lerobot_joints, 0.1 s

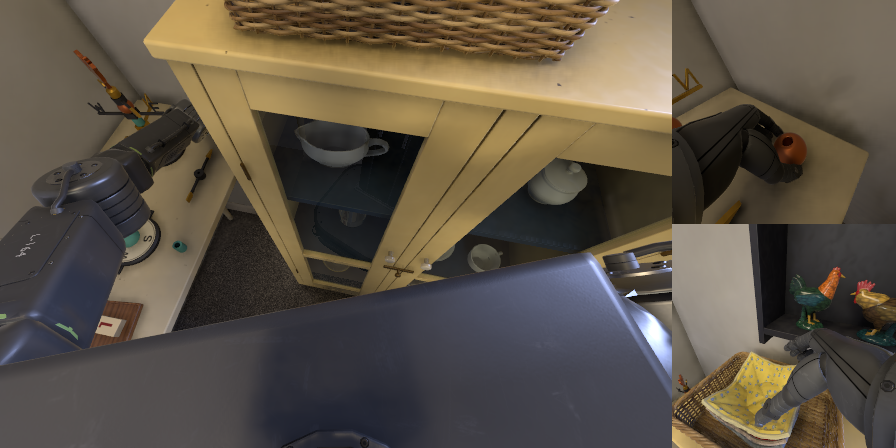R joints 13 131 38 106 -52 59 -108, 395 -189 674, 31 59 -74, 94 -30 16, 81, tips 13 -10 103, 18 89 104, 3 90 105, -11 90 102, -24 88 86. L joints 65 17 -91 33 45 -29 94, 740 201 22, 29 -37 -88, -78 -63 0, 24, tips 12 -14 104, 12 -63 105, 5 -38 53, -8 -35 48, -18 -34 43. Torso joints 723. Base. Camera 113 -12 610, 41 -8 -91, -19 -98 0
{"right_j1.pos": 12.5, "right_j2.pos": 130.7, "right_j3.pos": 38.5, "right_j4.pos": 106.4, "right_j5.pos": -51.7, "right_j6.pos": 58.9, "right_j7.pos": -108.1, "right_grip.pos": 100, "right_thumb_x.pos": 12.6, "right_thumb_y.pos": -10.4, "right_thumb_z.pos": 103.3, "right_index_x.pos": 17.7, "right_index_y.pos": 89.0, "right_index_z.pos": 104.3, "right_middle_x.pos": 3.3, "right_middle_y.pos": 89.6, "right_middle_z.pos": 105.3, "right_ring_x.pos": -10.5, "right_ring_y.pos": 89.9, "right_ring_z.pos": 102.2, "right_little_x.pos": -23.7, "right_little_y.pos": 87.9, "right_little_z.pos": 85.8, "left_j1.pos": 65.2, "left_j2.pos": 16.6, "left_j3.pos": -90.8, "left_j4.pos": 33.2, "left_j5.pos": 44.9, "left_j6.pos": -29.0, "left_j7.pos": 94.3, "left_grip.pos": 29, "left_thumb_x.pos": 12.4, "left_thumb_y.pos": -14.0, "left_thumb_z.pos": 104.3, "left_index_x.pos": 12.4, "left_index_y.pos": -62.7, "left_index_z.pos": 105.2, "left_middle_x.pos": 5.2, "left_middle_y.pos": -37.9, "left_middle_z.pos": 52.7, "left_ring_x.pos": -8.1, "left_ring_y.pos": -34.5, "left_ring_z.pos": 48.0, "left_little_x.pos": -18.1, "left_little_y.pos": -34.2, "left_little_z.pos": 43.1, "t1.pos": 722.9, "forward.pos": 0.0, "left.pos": 0.0, "turn_left.pos": 0.0}

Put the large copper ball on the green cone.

{"right_j1.pos": 12.6, "right_j2.pos": 130.7, "right_j3.pos": 38.4, "right_j4.pos": 106.4, "right_j5.pos": -51.8, "right_j6.pos": 58.9, "right_j7.pos": -108.1, "right_grip.pos": 100, "right_thumb_x.pos": 12.5, "right_thumb_y.pos": -10.3, "right_thumb_z.pos": 103.3, "right_index_x.pos": 17.8, "right_index_y.pos": 89.0, "right_index_z.pos": 104.3, "right_middle_x.pos": 3.3, "right_middle_y.pos": 89.6, "right_middle_z.pos": 105.3, "right_ring_x.pos": -10.6, "right_ring_y.pos": 89.9, "right_ring_z.pos": 102.2, "right_little_x.pos": -23.7, "right_little_y.pos": 87.8, "right_little_z.pos": 85.8, "left_j1.pos": 66.5, "left_j2.pos": 19.2, "left_j3.pos": -90.9, "left_j4.pos": 38.5, "left_j5.pos": 43.8, "left_j6.pos": -31.6, "left_j7.pos": 96.0, "left_grip.pos": 11, "left_thumb_x.pos": 14.3, "left_thumb_y.pos": -32.2, "left_thumb_z.pos": 100.8, "left_index_x.pos": 14.5, "left_index_y.pos": -44.1, "left_index_z.pos": 101.0, "left_middle_x.pos": 5.2, "left_middle_y.pos": -37.9, "left_middle_z.pos": 52.6, "left_ring_x.pos": -8.1, "left_ring_y.pos": -35.5, "left_ring_z.pos": 47.0, "left_little_x.pos": -18.1, "left_little_y.pos": -35.2, "left_little_z.pos": 43.1, "t1.pos": 723.0, "forward.pos": 0.0, "left.pos": 0.0, "turn_left.pos": 0.0}
